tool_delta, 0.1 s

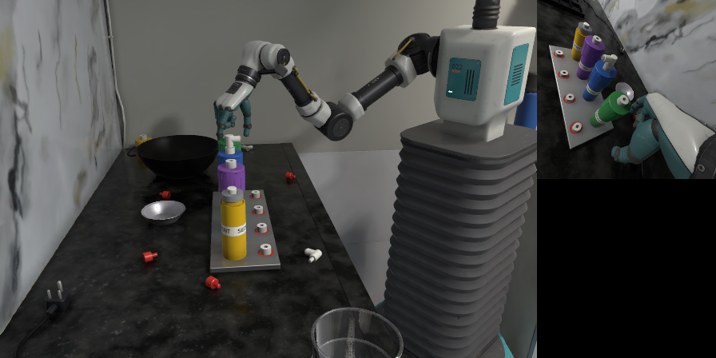R -89 331 1134, 0 100 0, -70 0 -72, 48, tips 14 6 124, 12 94 124, 7 44 74, -10 40 66, -22 39 60. Base. Camera 503, 0 37 93, 100 0 0

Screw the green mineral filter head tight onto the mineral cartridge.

R521475501500500499495t500500500i503489502m500500500r500500500l501500499 B500500500
